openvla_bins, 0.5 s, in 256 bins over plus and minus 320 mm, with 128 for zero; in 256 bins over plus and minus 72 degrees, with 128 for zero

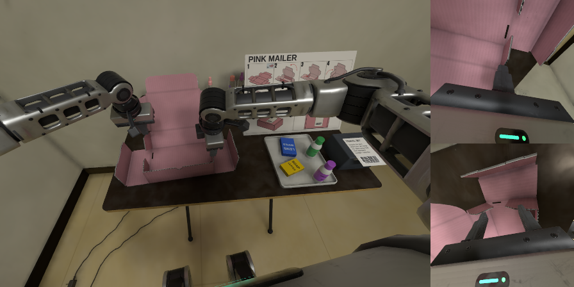R -14 -1 559, -5 40 92, 17 91 -39, 66. L -250 -45 587, -4 42 90, -99 13 -11, 0. Base. Head -12 50. Camera 513, 0 -64 -76

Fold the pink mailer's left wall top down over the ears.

128 129 129 120 128 128 153 132 146 120 118 129 127 0 128 128 128 128 128
